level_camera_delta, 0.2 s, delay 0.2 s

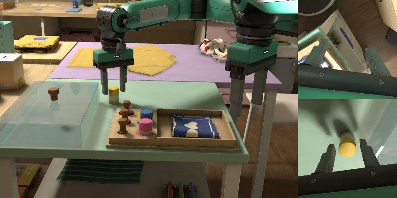R -97 379 1090, 1 100 1, -87 1 -49, 46. L 195 265 691, 0 100 0, -67 0 -74, 74. Base. Camera 424, 1 35 94, 100 -2 0

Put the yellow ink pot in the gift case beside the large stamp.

R500506500500500500500 L500499500500500500500 B500500500
